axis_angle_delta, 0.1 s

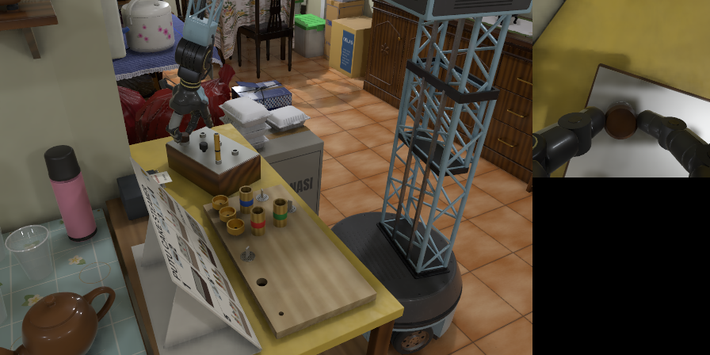R 779 -49 933, 18 -23 -96, -70 -71 4, 29, tips 0 -27 175, 30 95 176, 0 25 178, -30 101 175. Camera 828 1239 1595, -20 -81 -55, -97 24 -1

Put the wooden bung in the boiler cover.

position: 0.0 0.0 0.0; gripper: 3.0; thumb: 0.0 -0.1 0.0; index: 0.0 0.0 0.0; middle: 0.0 0.1 0.0; ring: 0.0 0.2 0.0
